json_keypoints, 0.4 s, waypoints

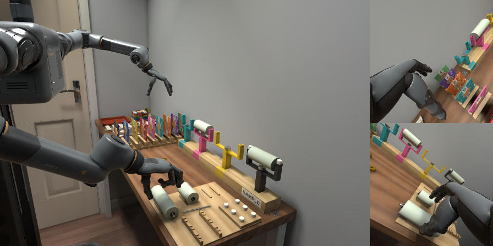R 451 -346 69, 25 5 -97, 95 16 26, 75, tips 17 1 124, 28 92 125, 6 92 125, -13 40 66. L 560 291 253, 0 0 -100, -99 12 0, 96, tips 17 13 122, 29 -106 123, 6 -107 125, -18 -107 121. Base. Camera 325 -980 476, 28 92 -29, 96 -28 2
{"right": {"points": [420.5, -351.9, 185.2, 406.0, -353.9, 57.0, 496.1, -338.6, 81.5], "thumb": [16.7, 1.0, 123.6], "index": [27.7, 92.2, 124.7], "middle": [5.6, 92.0, 124.6], "ring": [-13.1, 40.0, 66.3]}, "left": {"points": [559.4, 290.6, 372.8, 502.0, 297.7, 252.7, 617.2, 283.4, 252.8], "thumb": [16.9, 12.6, 122.0], "index": [29.1, -106.0, 123.5], "middle": [5.6, -106.9, 124.6], "ring": [-18.0, -107.0, 121.0]}, "base": [0.0, 0.0, 0.000]}

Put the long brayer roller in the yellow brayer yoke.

{"right": {"points": [420.2, -351.2, 177.7, 410.1, -352.2, 50.9, 491.0, -338.4, 72.7], "thumb": [16.7, 6.0, 123.5], "index": [27.7, 87.2, 124.7], "middle": [5.6, 87.0, 124.6], "ring": [-13.3, 40.2, 65.6]}, "left": {"points": [559.1, 291.6, 372.8, 501.5, 298.1, 252.8, 616.7, 284.8, 252.9]}}
